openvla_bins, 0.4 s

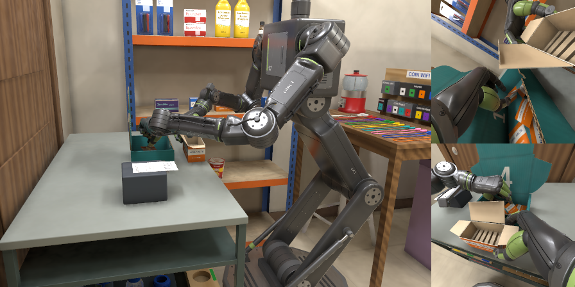R -93 -21 1274, 16 88 -44, -97 5 -24, 54, tips 14 12 124, 23 81 126, 6 81 125, -10 43 56, -22 41 51. L -234 0 1211, -42 68 60, 7 69 -72, 8, tips 15 -31 125, 15 -63 126, 6 -44 73, -10 -40 66, -22 -40 58. Base. Camera 372, 2 -97 -26

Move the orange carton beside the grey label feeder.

127 135 133 112 128 125 105 128 128 128 128 128 128 128 128 128 128 128 128 128 128 128 157 78 113 120 105 98 23 128 128 128 128 128 128 128 128 128 128 128 128 128 128 128 128 128 128
